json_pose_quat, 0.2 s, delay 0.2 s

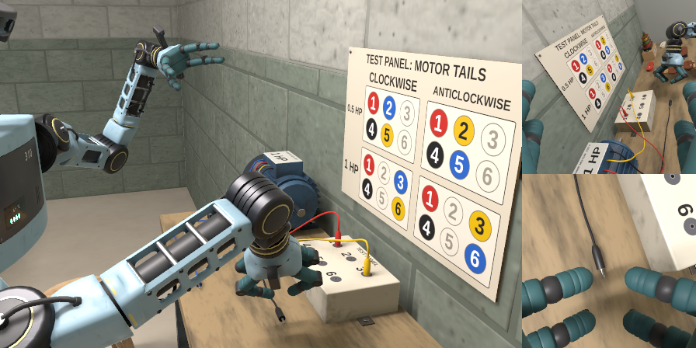R 584 -158 901, 19 50 -85, 98 -9 16, 20, tips 19 -18 109, 19 18 109, -19 18 109, -19 -18 109. L 419 312 1211, 61 -79 -7, -73 -53 -42, 112, tips 19 66 131, 19 -66 131, -19 -66 131, -19 66 131. Base. Camera 520 -834 1308, 4 95 -30, 100 -5 0
{"right": {"position": [0.584, -0.158, 0.901], "rotation": [0.121, -0.693, -0.665, -0.250], "gripper": 0.020, "thumb": [0.019, -0.018, 0.109], "index": [0.019, 0.018, 0.109], "middle": [-0.019, 0.018, 0.109], "ring": [-0.019, -0.018, 0.109]}, "left": {"position": [0.419, 0.312, 1.211], "rotation": [0.159, 0.572, -0.456, 0.663], "gripper": 0.112, "thumb": [0.019, 0.066, 0.131], "index": [0.019, -0.066, 0.131], "middle": [-0.019, -0.066, 0.131], "ring": [-0.019, 0.066, 0.131]}, "base": [0.000, 0.000, 0.000]}

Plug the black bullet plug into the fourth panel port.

{"right": {"position": [0.577, -0.173, 0.892], "rotation": [0.111, -0.683, -0.690, -0.210]}, "left": {"rotation": [0.159, 0.572, -0.457, 0.663]}}
